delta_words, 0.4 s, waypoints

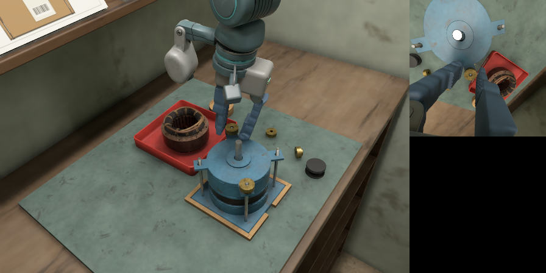R 12 421 499, -13 99 6, -92 -14 37, 31. Camera 545, -4 66 75, 100 6 0

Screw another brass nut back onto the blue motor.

R right 2 near 12 ccw 53
